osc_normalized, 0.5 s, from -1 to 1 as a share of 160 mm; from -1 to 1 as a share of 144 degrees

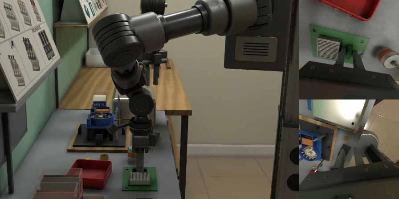R 405 -133 951, -1 0 -100, -74 -67 0, 27. L 360 274 779, 0 0 -100, 21 -98 0, 23. Base. Camera 101 1509 1333, 18 -95 -26, -98 -19 2

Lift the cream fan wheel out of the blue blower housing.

[0.139, 0.157, -0.053, 0.000, 0.000, 0.000, 0.51, 0.016, -0.020, 0.187, 0.000, 0.000, 0.010, 0.40, 0.000, 0.000, 0.000]
